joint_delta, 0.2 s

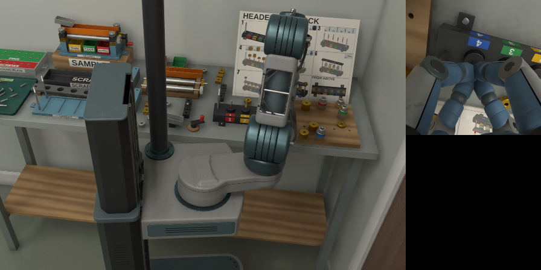R joints -6 -65 9 111 -1 60 -68, 331 343 86, 0 0 -100, -77 64 1, 1, tips 0 -9 156, 10 0 157, 0 11 157, -9 0 157. Torso joints 545. Base. Camera -25 -837 963, 7 75 -65, 100 -7 3

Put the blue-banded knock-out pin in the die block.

R501499505505500490500499t500507496i485502491m500483490r515502491 B500500500
